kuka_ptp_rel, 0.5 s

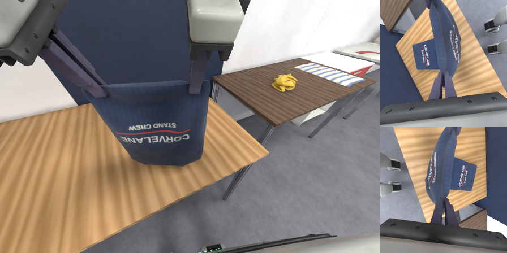R joints 136 25 -93 105 -67 90 -6, 412 -58 383, 39 2 -92, 92 -7 38, 8. L joints 130 43 -88 111 -71 94 -25, 428 149 383, 39 -9 -92, -92 7 -39, 7. Torso joints 348. Base. Head -8 45. Camera 151 -11 520, 70 -10 -71, -14 -99 0

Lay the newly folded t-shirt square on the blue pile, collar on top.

R: PTP_REL {A1 -2.99, A2 -3.57, A3 -1.24, A4 -2.93, A5 -0.13, A6 -1.25, A7 1.18}
R: GRIP(6.2)
L: PTP_REL {A1 -3.42, A2 2.06, A3 -1.19, A4 -1.91, A5 -0.33, A6 0.16, A7 -5.55}
L: GRIP(5.6)
